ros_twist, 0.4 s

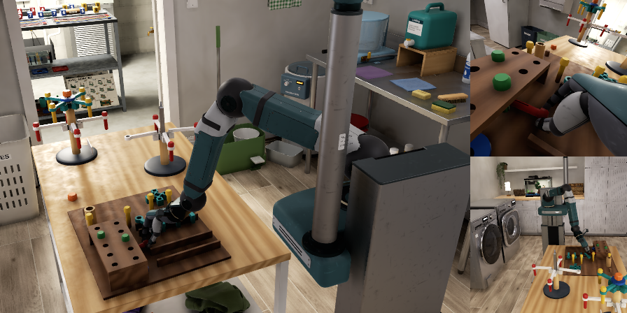R 495 438 31, -9 44 -89, 98 19 0, 9, tips 15 30 125, 16 62 126, 7 45 63. Base. Camera -779 666 978, 82 -34 -46, -38 -93 0

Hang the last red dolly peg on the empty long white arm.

twist: {linear: {x: 0.000, y: -0.052, z: 0.000}, angular: {x: 0.00, y: -0.01, z: -0.06}}
gripper: {position: 0.000}
thumb: {thumb_x: 0.000, thumb_y: 0.000, thumb_z: 0.000}
index: {index_x: 0.000, index_y: 0.000, index_z: 0.000}
middle: {middle_x: 0.000, middle_y: 0.000, middle_z: 0.000}
cmd_vel: {linear: {x: 0.000, y: 0.000}, angular: {z: 0.000}}
